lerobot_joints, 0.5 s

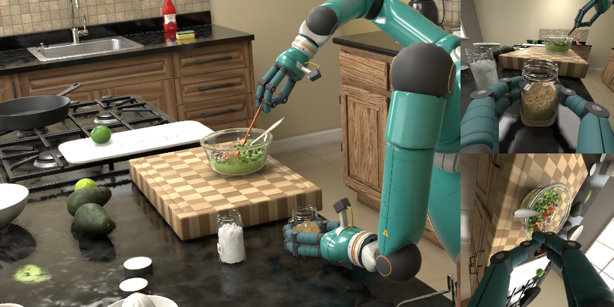R joints 141 60 -85 116 88 -56 26, 497 39 185, 48 45 -75, 19 78 60, 0, tips 0 -1 142, 12 0 144, -12 4 146. L joints 41 132 -101 132 62 78 91, 299 401 43, 84 -54 -9, -54 -84 -2, 46, tips 0 35 145, 12 -29 146, -12 -29 146. Torso joints 399. Camera -106 1622 599, 39 -87 -30, -92 -38 -8
{"right_j1.pos": 140.7, "right_j2.pos": 60.0, "right_j3.pos": -85.0, "right_j4.pos": 116.4, "right_j5.pos": 88.3, "right_j6.pos": -56.5, "right_j7.pos": 26.2, "right_grip.pos": 0, "right_thumb_x.pos": 0.0, "right_thumb_y.pos": -1.4, "right_thumb_z.pos": 142.4, "right_index_x.pos": 11.5, "right_index_y.pos": -0.1, "right_index_z.pos": 143.9, "right_middle_x.pos": -11.5, "right_middle_y.pos": 4.0, "right_middle_z.pos": 145.6, "left_j1.pos": 41.4, "left_j2.pos": 132.0, "left_j3.pos": -101.3, "left_j4.pos": 131.5, "left_j5.pos": 61.7, "left_j6.pos": 77.9, "left_j7.pos": 90.5, "left_grip.pos": 37, "left_thumb_x.pos": 0.0, "left_thumb_y.pos": 34.7, "left_thumb_z.pos": 144.7, "left_index_x.pos": 11.5, "left_index_y.pos": -28.6, "left_index_z.pos": 146.2, "left_middle_x.pos": -11.5, "left_middle_y.pos": -28.6, "left_middle_z.pos": 146.3, "t1.pos": 398.9}

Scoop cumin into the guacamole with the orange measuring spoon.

{"right_j1.pos": 146.1, "right_j2.pos": 59.2, "right_j3.pos": -83.2, "right_j4.pos": 109.4, "right_j5.pos": 96.5, "right_j6.pos": -61.4, "right_j7.pos": 38.1, "right_grip.pos": 0, "right_thumb_x.pos": 0.0, "right_thumb_y.pos": 22.8, "right_thumb_z.pos": 125.3, "right_index_x.pos": 11.5, "right_index_y.pos": -18.3, "right_index_z.pos": 132.7, "right_middle_x.pos": -11.5, "right_middle_y.pos": -19.8, "right_middle_z.pos": 131.9, "left_j1.pos": 41.4, "left_j2.pos": 132.4, "left_j3.pos": -101.2, "left_j4.pos": 131.7, "left_j5.pos": 61.6, "left_j6.pos": 78.0, "left_j7.pos": 90.7, "left_grip.pos": 46, "left_thumb_x.pos": 0.0, "left_thumb_y.pos": 42.0, "left_thumb_z.pos": 144.8, "left_index_x.pos": 11.5, "left_index_y.pos": -36.9, "left_index_z.pos": 146.7, "left_middle_x.pos": -11.5, "left_middle_y.pos": -37.4, "left_middle_z.pos": 146.9, "t1.pos": 397.5}
